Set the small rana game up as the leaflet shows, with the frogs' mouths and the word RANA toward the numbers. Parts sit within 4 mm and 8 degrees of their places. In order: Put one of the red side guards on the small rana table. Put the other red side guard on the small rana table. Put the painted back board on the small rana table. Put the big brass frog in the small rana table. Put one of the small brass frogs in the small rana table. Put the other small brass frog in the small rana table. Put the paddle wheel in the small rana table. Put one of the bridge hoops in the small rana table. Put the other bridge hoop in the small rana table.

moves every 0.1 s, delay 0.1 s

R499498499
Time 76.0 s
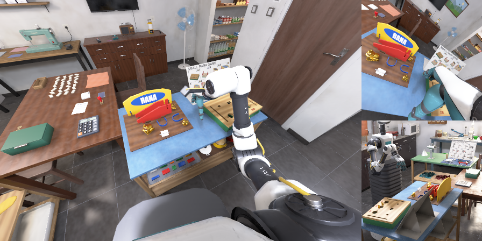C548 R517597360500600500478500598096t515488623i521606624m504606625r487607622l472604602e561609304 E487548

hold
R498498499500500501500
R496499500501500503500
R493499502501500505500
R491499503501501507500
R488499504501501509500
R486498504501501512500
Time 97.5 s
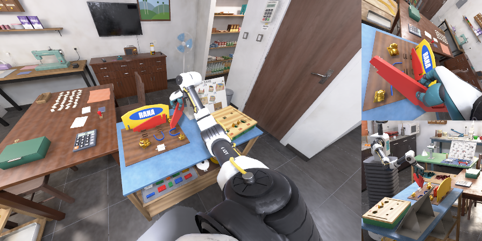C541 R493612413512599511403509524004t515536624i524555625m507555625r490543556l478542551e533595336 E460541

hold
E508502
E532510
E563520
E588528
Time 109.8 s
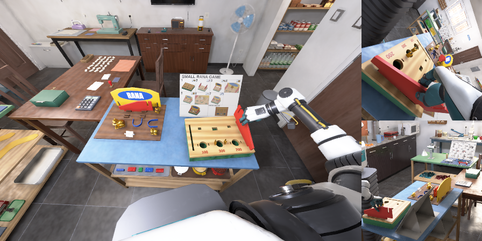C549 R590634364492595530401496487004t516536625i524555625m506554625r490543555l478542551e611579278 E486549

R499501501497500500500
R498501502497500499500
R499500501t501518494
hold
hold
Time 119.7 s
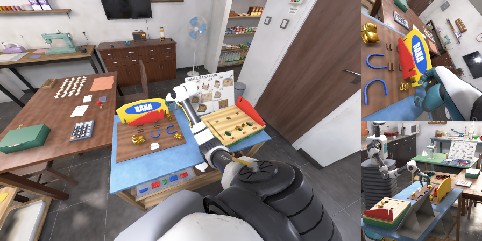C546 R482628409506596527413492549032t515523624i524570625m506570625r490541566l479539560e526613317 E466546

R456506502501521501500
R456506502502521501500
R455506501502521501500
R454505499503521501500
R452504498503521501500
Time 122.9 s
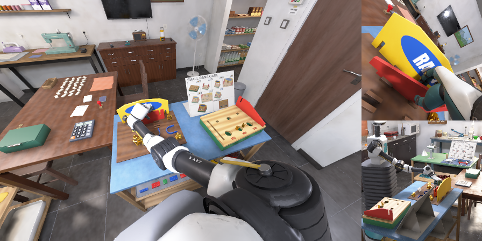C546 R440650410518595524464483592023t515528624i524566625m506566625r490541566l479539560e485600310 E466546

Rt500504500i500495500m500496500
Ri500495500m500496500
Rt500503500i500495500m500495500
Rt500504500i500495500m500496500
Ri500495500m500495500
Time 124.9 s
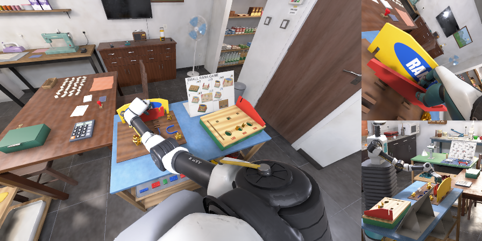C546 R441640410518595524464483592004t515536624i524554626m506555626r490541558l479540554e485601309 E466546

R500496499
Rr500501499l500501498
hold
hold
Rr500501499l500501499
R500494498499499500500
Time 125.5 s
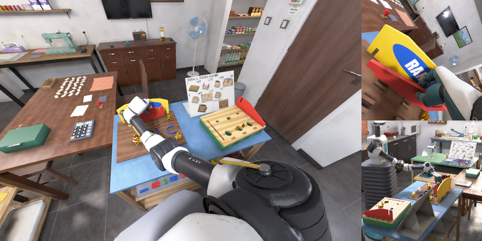C546 R441640410518595524464484592004t515535624i524554626m507555626r490542556l478541551e484601309 E466546

R501488497498496499500
R507479497496492498500
R516474496493488497500
R526472495491485496500
R534475494490483496500
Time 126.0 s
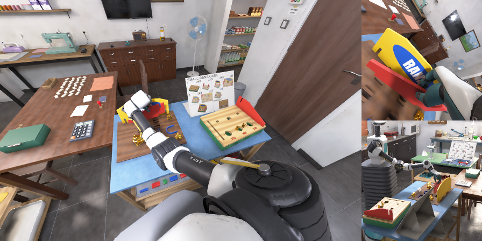C546 R446632409519596519451492587004t515535624i524554626m507555626r490543556l478542550e488602311 E466546

R540481494490482496500
R544486495491481497500
R546490494493481498500
R548493493494480498500
R550496491495480499500
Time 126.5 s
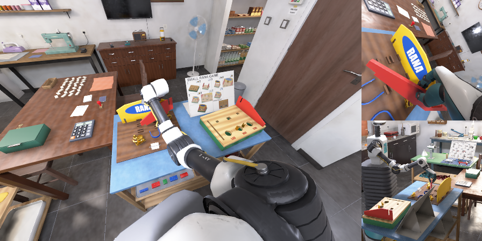C546 R466626406519597513426505567004t515535624i524554626m507555626r490543556l478542550e503607317 E466546

R552499491496480500500
R550502489497481501500
R547503488498482502500
R539503488498485502500
R527502490498489502500
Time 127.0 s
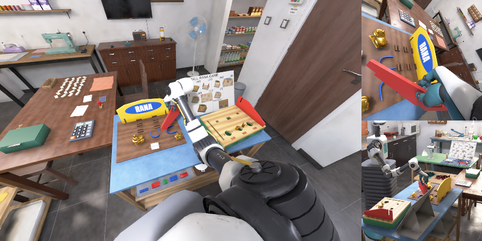C546 R488627402513598514409506541004t515535624i524554626m507555626r490543556l478542550e530611320 E466546

R515501493499494502500
Ri498490496m499491495
hold
hold
hold
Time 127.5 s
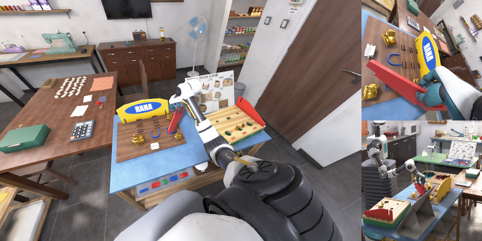C546 R492628400511598514407505536004t515535624i524554626m507554625r490543556l478542550e537611320 E466546

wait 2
R500495499
R500488499e501490501
R499479499e500480501
R499471498e500472500
R499470498e500471500
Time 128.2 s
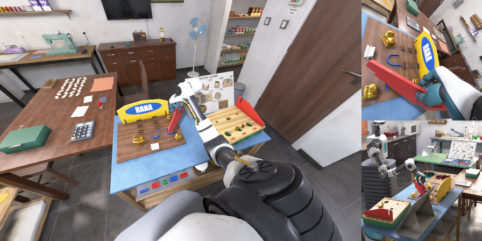C546 R492627401511598514407505537004t515535624i524554626m507554625r490543556l478542550e536609321 E466546

R500471498e501473501
R500475499e501475501
R500480498e501477499
R500487498e501481498
hold
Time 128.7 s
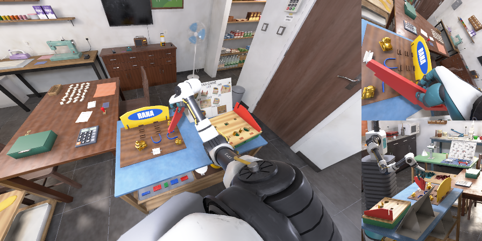C545 R491627402511598514407505537004t515535624i524554626m507554625r490543556l478542550e535610321 E466546

hold
hold
R499497499t501518494i498491497
hold
R500497499500499500500
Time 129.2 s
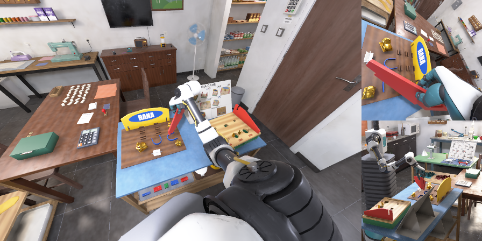C545 R491629402511598514407505537004t515535624i524554626m507554625r490543556l478542550e535611321 E466546

R506500499500497500500
R514504501501494501500
R527511502502489502500
R538516502502484502500
R544517500502482503500
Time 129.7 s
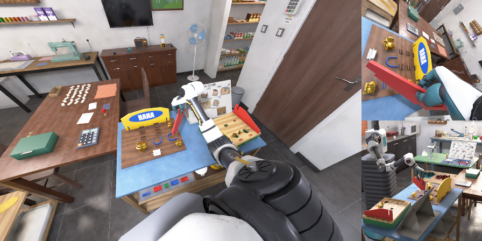C545 R498632403508598516404503526004t515535625i524554626m507554625r490543556l478542550e547609321 E466546

R546515497503482503500
R548513493503481504500
R549511490503481504500
R550508487502481505500
R551507484502481505500
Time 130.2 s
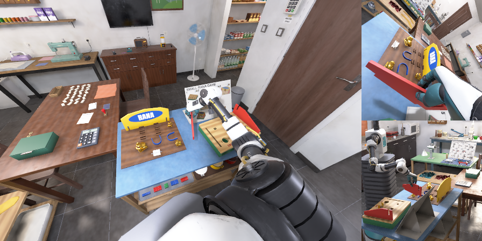C545 R520640401496598521400497495004t515535625i524554626m507554625r490543556l478542550e570599319 E466546

R552505481502481505500
R552503478501482505500
R548503476501483505500
R543504477501484504500
R532506481501488503500
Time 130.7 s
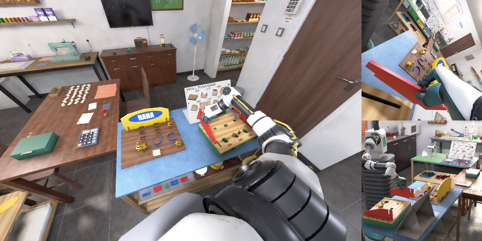C545 R544643392482596521407490466004t515535625i524554626m507554625r490543556l478542550e586585315 E466546

R520506487501493502500
R509507493500497501500
R502508497
R499506498
R498502498
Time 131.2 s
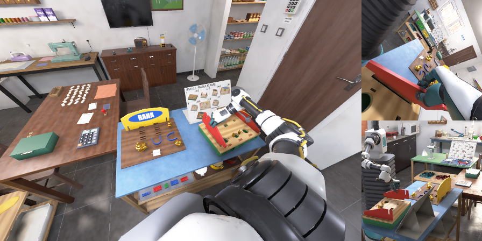C545 R551647388477595520410488458004t515535625i524554626m507554625r490543556l478542550e587585315 E466546

hold
hold
hold
R499498499500500498500
R498499500499500497500
R498499500499501497500
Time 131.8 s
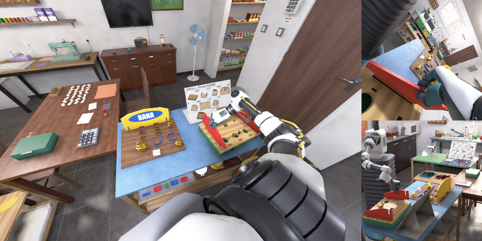C545 R551648388480596520410490458004t515535625i524554626m507554625r490543556l478542550e586586315 E466546

R498499500499501497500t502518494i498492497
hold
R499498499500500498500
hold
hold
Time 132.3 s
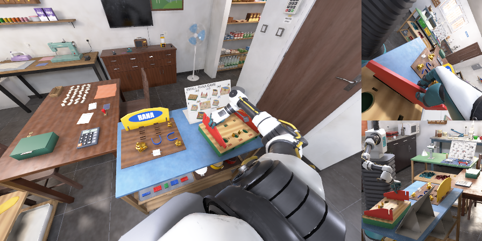C545 R551648388483597519409492458004t515535625i525554626m507554625r490543556l478542550e585586315 E466546

R499498498501500501500
R499497498502500502500
R499497498503501502500
R500498498
R500500498502500501500
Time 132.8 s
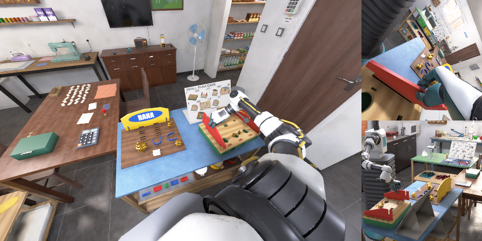C545 R551648388481596522409491459004t515535625i525554626m507554625r490543556l478542550e587585314 E466546

R499501499
R499503499
R499503498
R500502497
hold
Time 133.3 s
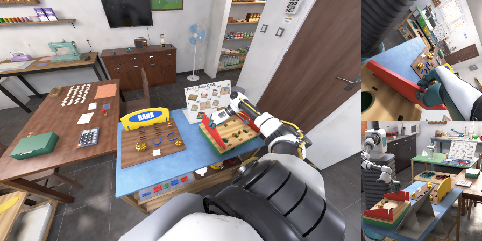C545 R551650388480595523409491458004t515535625i525554626m507554625r490543556l478542550e587586314 E466546

R500500498499500499500
R499500499497500499500
R498501501497500498500
R497500501497500498500
R498499501
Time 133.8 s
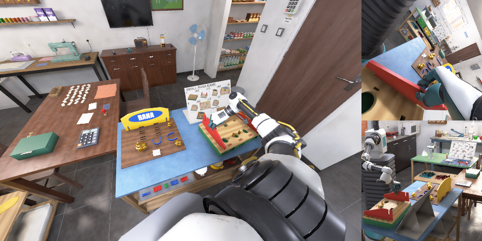C545 R551651388482596519409491459004t515535625i525554626m507554625r490543556l478542550e584588315 E466546

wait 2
R499498498
hold
R499500498
R499502498
R499505498
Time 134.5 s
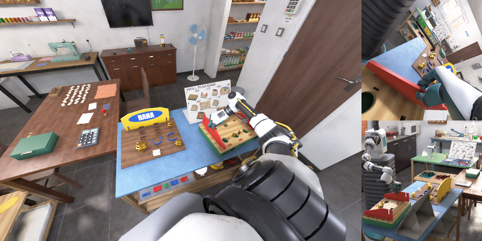C545 R551652388483597519409492459004t515535625i525554626m507554625r490543556l478542550e583589315 E466546

R499505499
R499503499
R499500499
Rt501509497i499496499m499496498
R500500499t501500500i500501500m500500501
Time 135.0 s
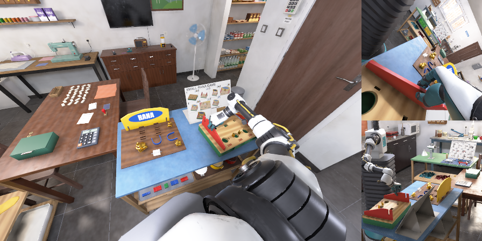C545 R551654389483597519409492459004t515535625i525554626m506555625r490543556l478542550e582591316 E466546

Rt500498500i500502500m500502500
Rt500496500i501506501m500504500
Rt500490499i501515500m500511499r500499502l500499501
Rt500490500i499514500m500511500r500497503l501498505
Rt500495500m500508500r500498506l500498504
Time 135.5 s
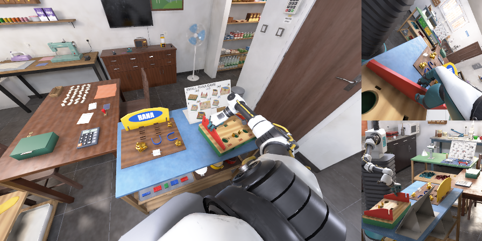C545 R551654388483597518409491459024t515526624i525566627m506564625r490541557l478541552e582591316 E466546

Rt499500500i498501499r500499504l501498506
Rt500502500r500500503
Rr500501504l501500504
R499495498t500501500i500499499l500500502
R500491498r500500502l500500502
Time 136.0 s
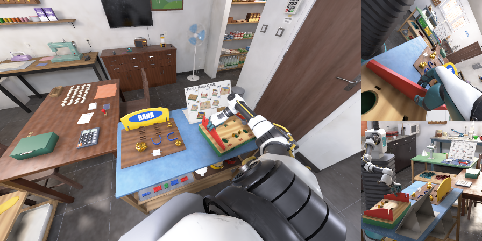C545 R551654388483597519409492459026t515526624i523567626m506567625r490541564l479539559e582591316 E466546

R501484497r500500502
R502478497r500499501
R502477496
R501480497
R501486497
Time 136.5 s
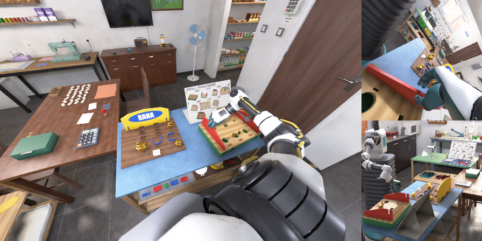C545 R552646388483597519409492459026t515527624i524567625m506567625r490540566l479539560e587584315 E466546

hold
hold
hold
R496488502500501501500t500497500i500503500m500503500
R493477507500503501500
R485465516501507502500t500497500
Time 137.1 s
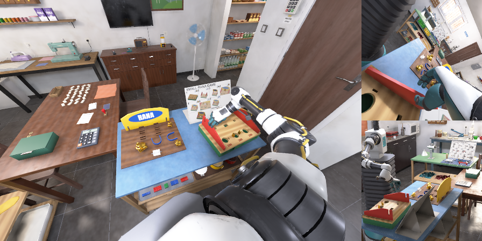C545 R551642388482597519409491460028t515525624i524568625m506569625r490540566l479539560e588581315 E466546

R476461524502511503500
R468459531502513503500
R465461534502515503500
R462462534501516503500
R461463533500517503500
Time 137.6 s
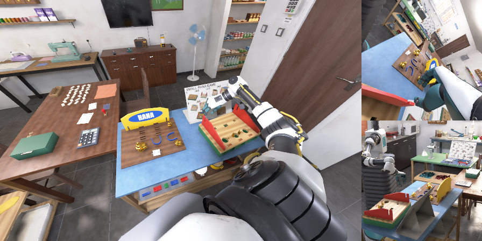C545 R539625402482595524403488478032t515523624i524570625m506570625r490540566l479539560e581583321 E466546

R460463531499517504500
R459462530499517504500
R458461527498518503500
R457459524497518503500
R458458521497518503500
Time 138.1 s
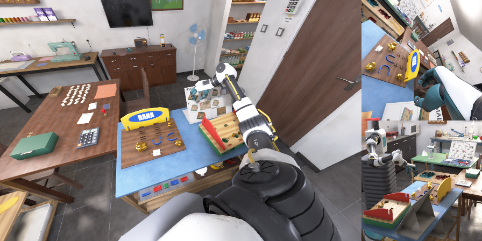C545 R520607417484595526402482507032t515523624i524570625m506570625r490540566l479539560e561587332 E466546

R458456518496518503500
R460456514496517503500
R463459510496516503500
R473468505497512502500
R481476502498509502500
